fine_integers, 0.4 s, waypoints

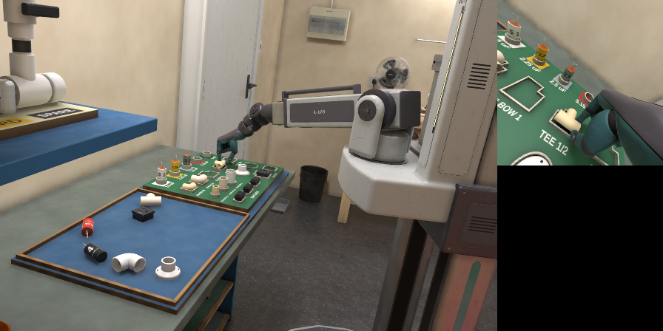R 505 -395 860, 3 3 -100, 97 -26 2, 0, tips 16 37 122, 16 66 123, 7 32 70, -8 29 64, -17 31 57. Base. Camera 383 1162 1337, 2 -95 -30, -99 -5 11
50541,-39522,85953,-24849,-19097,-752,0,1560,3654,12161,1581,6644,12276,684,3244,6976,-762,2867,6434,-1697,3108,5671,0,0,0

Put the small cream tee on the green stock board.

50548,-39571,85412,-24848,-19096,-742,0,1650,4644,11778,1710,5579,12068,682,3248,6970,-788,2802,6404,-1653,3112,5737,45,-13,0
